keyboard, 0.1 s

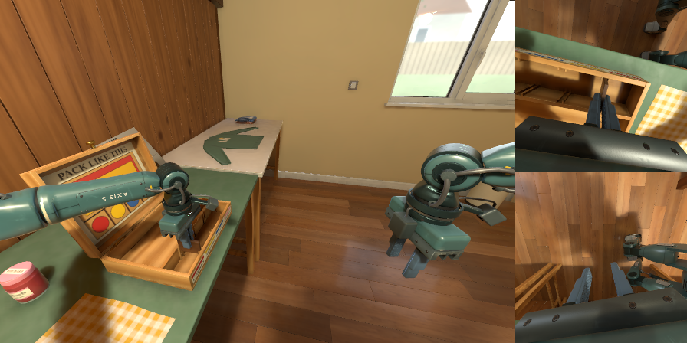R 288 332 248, -1 100 -1, 3 -1 -100, 36. L -196 424 377, 1 100 0, -20 0 -98, 5. Base. Camera 506, 0 46 89, 100 0 0

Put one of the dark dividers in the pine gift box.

L> f2 x4
